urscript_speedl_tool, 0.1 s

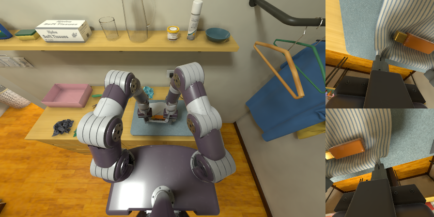R 53 739 350, 0 98 -19, 99 -2 -14, 2. L -121 737 358, 0 98 -19, 100 2 8, 2. Base. Head 0 57. Camera 1725, 0 84 54, 100 0 0

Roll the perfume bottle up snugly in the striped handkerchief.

speedl(in_tool([0.100, -0.012, -0.044, -0.05, -0.10, 0.01]), a=5) # right
rq_move(244) # right
speedl(in_tool([0.098, 0.010, -0.043, 0.00, -0.13, 0.01]), a=5) # left
rq_move(255) # left
set_base([0.000, 0.000, 0.00])
set_head([0.00, 0.00])
